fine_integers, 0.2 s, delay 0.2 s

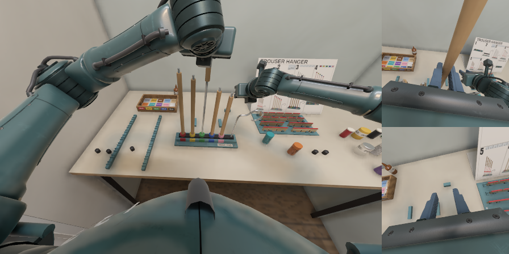R 627 -199 967, 74 3 -67, 4 -100 0, 35. L 513 -30 1169, 88 -17 -45, -19 -98 1, 15. Base. Head 3 46. Camera 110 4 1282, 70 3 -72, 5 -100 0
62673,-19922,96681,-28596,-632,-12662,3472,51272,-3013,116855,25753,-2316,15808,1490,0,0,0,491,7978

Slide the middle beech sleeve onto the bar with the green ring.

62671,-19927,96685,-28596,-630,-12664,3472,51262,-2923,115928,25759,-2308,15801,14,11,-15,-2,518,7962
